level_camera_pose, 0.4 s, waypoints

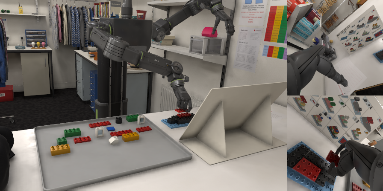R 207 400 1083, -1 100 0, 43 0 -90, 16, tips 14 20 91, 16 59 91, 5 37 53, -8 36 47, -18 35 43. L 405 47 1322, 0 100 0, -59 0 81, 81, tips 13 10 103, 18 -89 104, 3 -89 105, -11 -90 102, -24 -88 86. Base. Camera 471, 1 29 96, 100 -5 0
R552600521499600500543500410016t500500500i500500500m500500500r500500500l500500500 L601512580500600500441500581081t500500500i500500500m500500500r500500500l500500500 B500500500

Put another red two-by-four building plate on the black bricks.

R560605529500600500543500410001t501517494i502484493r500498502l500500501
